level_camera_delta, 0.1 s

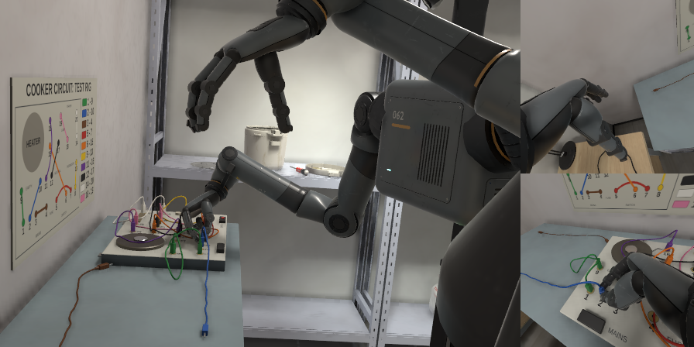R -124 408 1319, 24 76 -61, -97 16 -19, 0, tips 14 37 123, 24 56 125, 6 45 63, -14 43 56. L -19 51 665, 0 100 0, 93 0 36, 96, tips 17 13 122, 29 -106 123, 6 -107 125, -18 -107 121. Base. Camera 468, 1 17 99, 100 -8 0

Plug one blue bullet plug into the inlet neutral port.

R500504499502500499500t508528487i498471484m500500500r500500500 L499500500 B500500500
